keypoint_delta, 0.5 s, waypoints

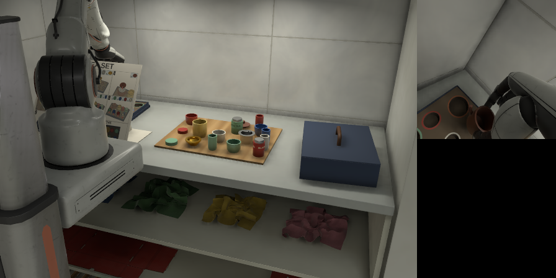R -435 482 1672, -1 100 2, 6 -2 100, 33, tips 22 29 177, 22 103 178, 9 64 89, -15 60 80, -31 59 72. Base. Camera 580, 0 40 92, 100 0 0

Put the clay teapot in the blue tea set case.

R437508531499501517507501486t500509499i501491499m500499501r500500500l501500501 B500500500
